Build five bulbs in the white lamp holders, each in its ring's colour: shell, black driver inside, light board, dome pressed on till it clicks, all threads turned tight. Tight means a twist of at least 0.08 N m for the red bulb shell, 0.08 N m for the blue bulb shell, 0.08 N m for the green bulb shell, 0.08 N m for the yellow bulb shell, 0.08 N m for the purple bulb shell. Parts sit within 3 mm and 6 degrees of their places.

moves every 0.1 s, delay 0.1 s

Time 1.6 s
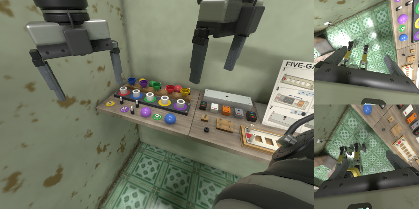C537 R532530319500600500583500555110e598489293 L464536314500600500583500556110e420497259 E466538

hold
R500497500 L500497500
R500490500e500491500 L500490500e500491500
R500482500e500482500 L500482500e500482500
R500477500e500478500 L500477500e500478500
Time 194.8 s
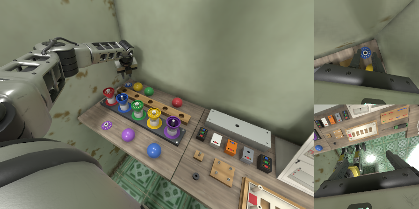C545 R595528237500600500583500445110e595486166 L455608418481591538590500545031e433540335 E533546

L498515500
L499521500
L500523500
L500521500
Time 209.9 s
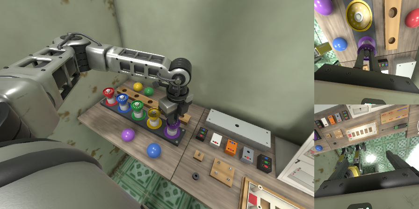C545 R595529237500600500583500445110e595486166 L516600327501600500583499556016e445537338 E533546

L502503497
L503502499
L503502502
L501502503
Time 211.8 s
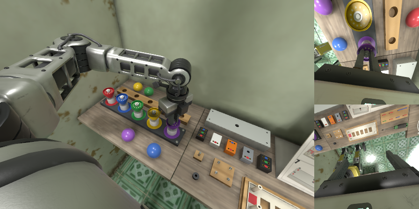C545 R595529237500600500583500445110e595486166 L516601328501600499583499555016e445538338 E533546

L498502496
L501502496
L503502497
L503502500
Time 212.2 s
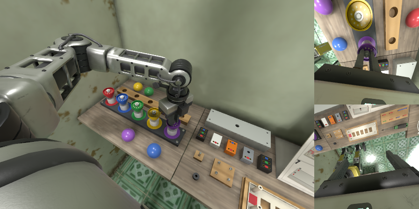C545 R595528237500600500583500445110e595486166 L517601327500600500583499556016e446538338 E533546

L503502502
L502502504
L500501505
L497501505
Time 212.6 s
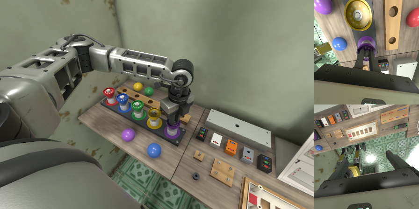C545 R595528237500600500583500445110e596486166 L517601327500600499583501556016e447538338 E533546

L496501503
L498501501
L499501499
hold
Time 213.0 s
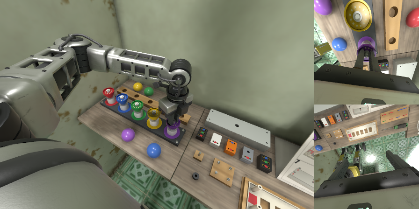C545 R595528237500600500583500445110e595486166 L516601328501600499583500556016e445538338 E533546

hold
L500502500
hold
hold
L500500500
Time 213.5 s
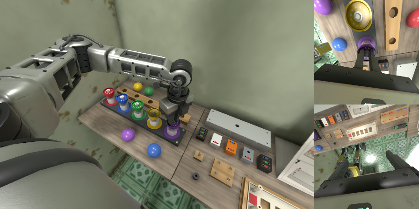C545 R595528237500600500583500445110e595486166 L517601327500600500583500556016e446538338 E533546

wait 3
L500500500500500500510
L500500500500500500505
hold
hold
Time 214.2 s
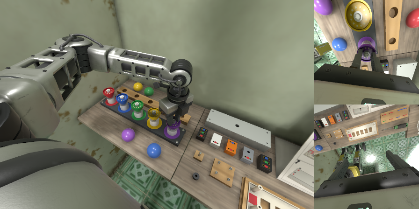C545 R595528237500600500583500445110e595486166 L516601327500600500583500556021e446538338 E533546

hold
hold
L500490500
L498481498
L492477492
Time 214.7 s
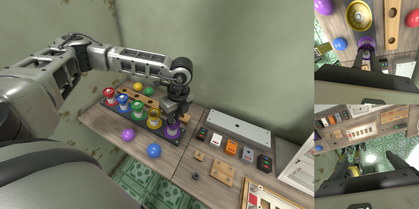C545 R595528237500600500583500445110e595486166 L516598327500600500583500556021e446537338 E533546

L485480484
L476490474
L469503466500500500540
L468517466500500500540
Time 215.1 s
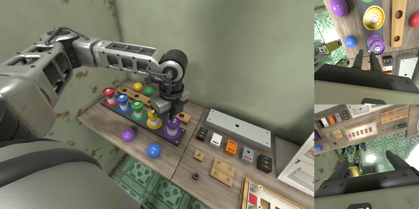C545 R595528237500600500583500445110e595486166 L508592319500600500583500556021e440534338 E533546

L472526471500500500537
L481530480
L490530489
L496523495
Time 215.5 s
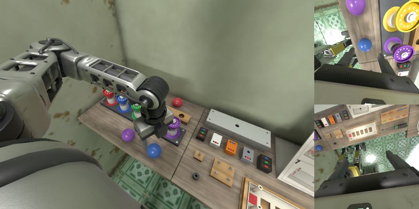C545 R595528237500600500583500445110e595486166 L498603308501600500583499556069e431539335 E533546

L499515499
L500507500
hold
hold
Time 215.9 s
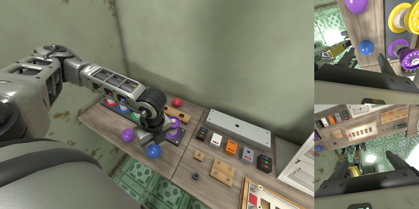C545 R595528237500600500583500445110e595486166 L497609307500600500583500556069e431543334 E533546

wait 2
L500507500e502499501
L500514499
L500519499
L500521499
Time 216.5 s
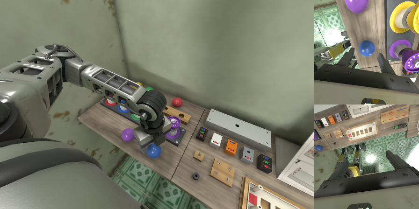C545 R595528237500600500583500445110e595486166 L497612307500600500583500556069e432543334 E533546

L500519500
L500514500
L500509500
L500506500
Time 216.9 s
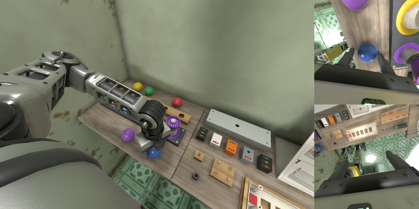C545 R595528237500600500583500445110e595486166 L497620307500600500583500556069e433547334 E533546

hold
L500501500
L500500500500500500478
hold
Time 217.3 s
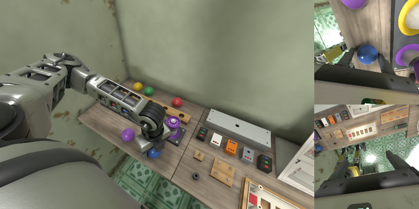C545 R595528237500600500583500445110e595486166 L497621307500600500583500556069e433548334 E533546

hold
hold
hold
hold
L499490500
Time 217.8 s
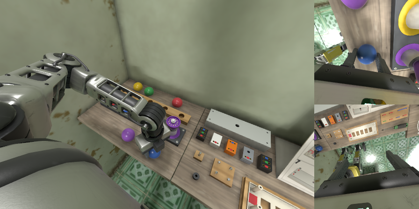C545 R595528237500600500583500445110e595486166 L497621307500600500583500556053e433548334 E533546

L498478502
L494467510
L488461518
L481464527
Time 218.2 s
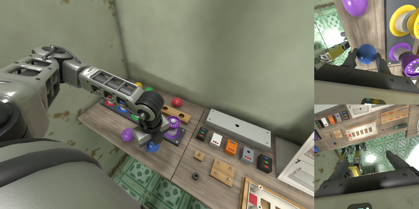C545 R595528237500600500583500445110e595486166 L495610310501600500583499556053e429543333 E533546

L477471533
L475477538
L473482540
L472486541
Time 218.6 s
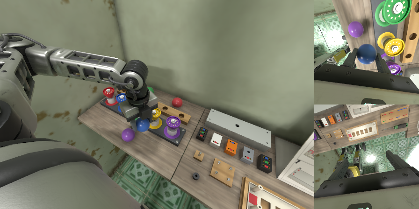C545 R595528237500600500583500445110e595486166 L485598325501600500583499556053e415535327 E533546

L472489542
L471491543
L471492543
L471494542
